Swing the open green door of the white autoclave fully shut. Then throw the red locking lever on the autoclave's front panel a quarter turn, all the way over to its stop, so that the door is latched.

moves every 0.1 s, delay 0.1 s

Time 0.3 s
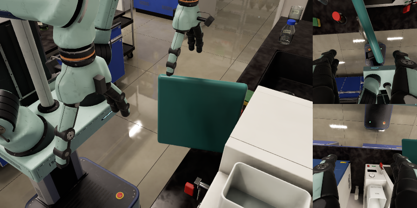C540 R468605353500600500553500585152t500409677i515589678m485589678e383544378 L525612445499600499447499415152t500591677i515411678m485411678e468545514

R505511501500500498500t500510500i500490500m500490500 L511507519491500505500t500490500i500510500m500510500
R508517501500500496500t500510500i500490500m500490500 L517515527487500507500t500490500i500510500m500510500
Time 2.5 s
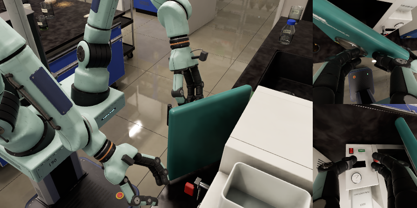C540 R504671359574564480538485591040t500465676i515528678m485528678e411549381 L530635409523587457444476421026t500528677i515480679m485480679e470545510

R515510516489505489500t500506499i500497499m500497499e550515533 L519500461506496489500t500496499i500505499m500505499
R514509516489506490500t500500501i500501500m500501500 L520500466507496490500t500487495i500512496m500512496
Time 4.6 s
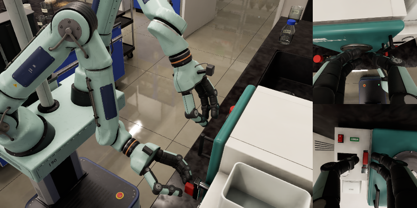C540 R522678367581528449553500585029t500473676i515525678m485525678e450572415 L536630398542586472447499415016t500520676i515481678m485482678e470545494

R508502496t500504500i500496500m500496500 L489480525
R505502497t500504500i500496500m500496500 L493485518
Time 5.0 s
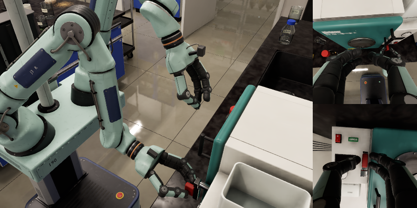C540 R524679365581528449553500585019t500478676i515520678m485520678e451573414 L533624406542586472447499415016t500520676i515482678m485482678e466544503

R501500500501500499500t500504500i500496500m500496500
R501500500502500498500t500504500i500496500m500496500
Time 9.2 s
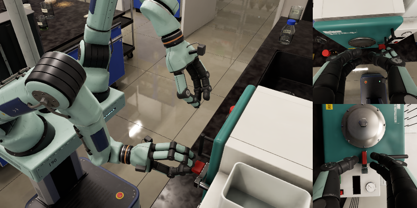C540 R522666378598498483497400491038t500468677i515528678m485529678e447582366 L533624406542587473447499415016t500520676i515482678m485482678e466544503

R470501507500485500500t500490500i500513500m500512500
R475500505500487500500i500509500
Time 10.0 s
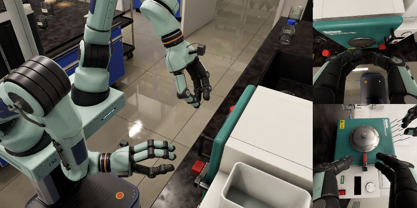C540 R511666381600499504499400491060t500458677i515541678m485540678e442580360 L533624406542587473447499415016t500520676i515482678m485482678e466544503

hold
hold
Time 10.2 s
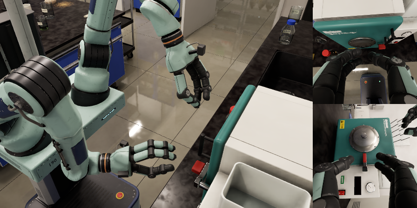C540 R511666381600499504499400491060t500458677i515541678m485541678e442580360 L533624406542587473447499415016t500520676i515482678m485482678e466544503

hold
hold
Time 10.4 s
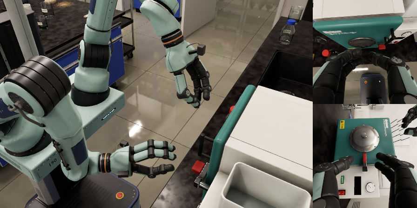C540 R511666381600499504499400491060t500458677i515541678m485541678e442580360 L533624406542587473447499415016t500520676i515482678m485482678e466544503

hold
hold
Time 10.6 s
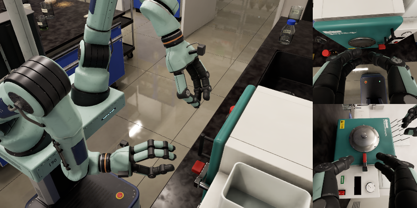C540 R511666381600499504499400491060t500458677i515541678m485541678e442580360 L533624406542587473447499415016t500520676i515482678m485482678e466544503

done
